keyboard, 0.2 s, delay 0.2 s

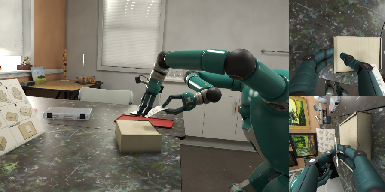R 114 219 1145, -94 32 6, 33 94 8, 0, tips 0 -7 145, 12 6 146, -12 5 146. L 1 213 993, -36 93 7, -15 -13 98, 14, tips 0 16 145, 12 -15 146, -12 -15 147. Base. Camera 1144, 1 15 99, 100 -6 0

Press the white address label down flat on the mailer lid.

R> a35 f17 s7 L> a20 f14 w33
